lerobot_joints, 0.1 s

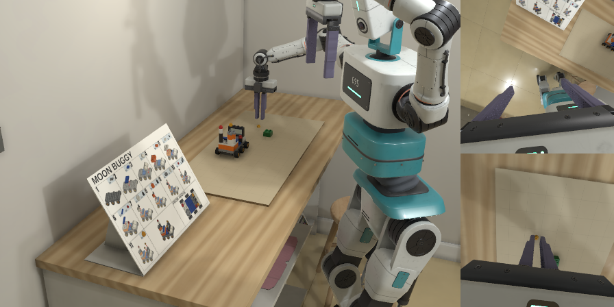R joints 73 100 -95 74 -81 70 -83, 263 -696 59, 0 1 -100, -83 56 0, 14. L joints 162 29 -118 85 148 -110 50, 330 173 530, 0 0 -100, 0 -100 0, 128. Torso joints 383. Base. Camera 818 1492 923, -17 -89 -42, -98 19 0
{"right_j1.pos": 73.1, "right_j2.pos": 99.7, "right_j3.pos": -94.6, "right_j4.pos": 74.1, "right_j5.pos": -80.6, "right_j6.pos": 70.4, "right_j7.pos": -83.2, "right_grip.pos": 11, "left_j1.pos": 162.2, "left_j2.pos": 29.5, "left_j3.pos": -118.1, "left_j4.pos": 84.7, "left_j5.pos": 148.5, "left_j6.pos": -110.1, "left_j7.pos": 50.0, "left_grip.pos": 100, "t1.pos": 382.8, "forward.pos": 0.0, "left.pos": 0.0, "turn_left.pos": 0.0}

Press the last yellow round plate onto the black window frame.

{"right_j1.pos": 72.6, "right_j2.pos": 99.2, "right_j3.pos": -95.3, "right_j4.pos": 72.9, "right_j5.pos": -80.1, "right_j6.pos": 69.3, "right_j7.pos": -84.4, "right_grip.pos": 9, "left_j1.pos": 162.1, "left_j2.pos": 29.5, "left_j3.pos": -118.1, "left_j4.pos": 84.7, "left_j5.pos": 148.5, "left_j6.pos": -110.1, "left_j7.pos": 50.0, "left_grip.pos": 100, "t1.pos": 382.8, "forward.pos": 0.0, "left.pos": 0.0, "turn_left.pos": 0.0}
